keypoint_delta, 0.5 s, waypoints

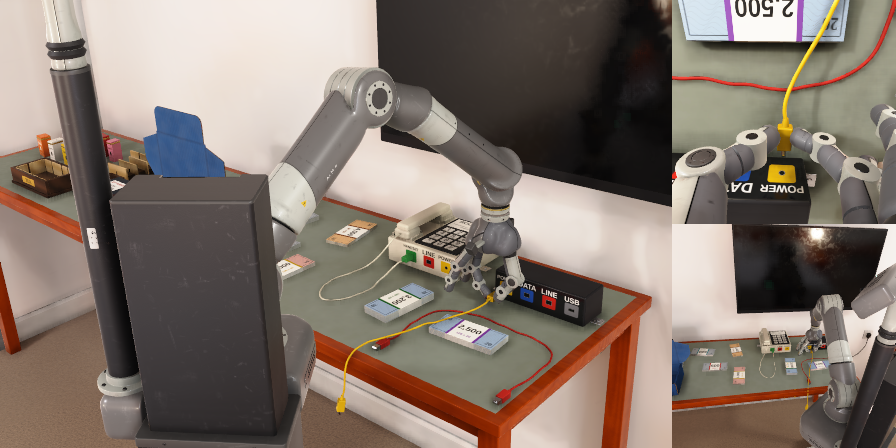R 294 858 1582, 0 100 0, -72 -1 69, 9, tips 0 -16 175, 30 95 177, 0 16 177, -30 95 177. Base. Camera 905, -2 40 92, 100 5 0

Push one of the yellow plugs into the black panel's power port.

R513498512493501508505501496t500531482i500500500m500452468r500500500 B500500500
